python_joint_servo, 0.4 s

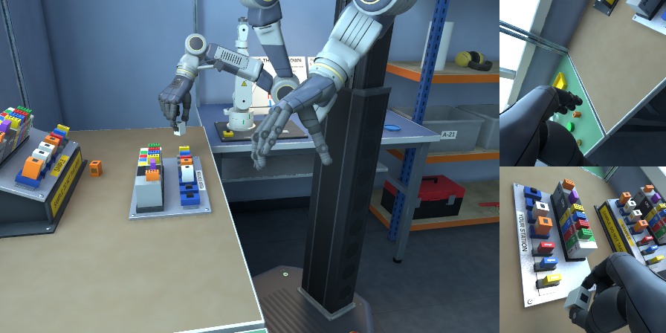R joints 7 -17 32 124 41 -90 -56, 303 -277 904, -1 -1 -100, 89 46 -1, 10, tips 15 29 124, 15 65 125, 7 43 67, -10 40 59, -21 40 54. L joints -81 30 116 142 0 -93 -77, 341 280 1004, 15 36 -92, -92 38 0, 96, tips 15 12 123, 21 -106 124, 4 -106 125, -13 -107 122, -28 -104 102. Torso joints 658. Base. Camera 727 716 1244, -52 -75 -40, -83 56 3
right.servo_j([0.115, -0.292, 0.552, 2.158, 0.708, -1.562, -0.981])
right.gripper.move(0.010)
right.move_thumb(0.015, 0.029, 0.124)
right.move_index(0.015, 0.065, 0.125)
right.move_middle(0.007, 0.043, 0.067)
right.move_ring(-0.010, 0.040, 0.059)
right.move_little(-0.021, 0.040, 0.054)
left.servo_j([-1.411, 0.523, 2.021, 2.471, 0.005, -1.623, -1.345])
left.gripper.move(0.096)
left.move_thumb(0.015, 0.012, 0.123)
left.move_index(0.021, -0.106, 0.124)
left.move_middle(0.004, -0.106, 0.125)
left.move_ring(-0.013, -0.107, 0.122)
left.move_little(-0.028, -0.104, 0.102)
torso.move(0.658)
base.move(0.000, 0.000, 0.000)

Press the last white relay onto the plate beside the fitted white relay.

right.servo_j([0.023, -0.397, 0.097, 2.274, 0.225, -1.260, -0.292])
right.gripper.move(0.000)
right.move_thumb(0.019, 0.064, 0.108)
right.move_index(0.022, 0.031, 0.109)
right.move_middle(0.007, 0.045, 0.063)
right.move_ring(-0.011, 0.042, 0.057)
right.move_little(-0.021, 0.041, 0.052)
left.servo_j([-1.410, 0.523, 2.021, 2.470, 0.006, -1.623, -1.344])
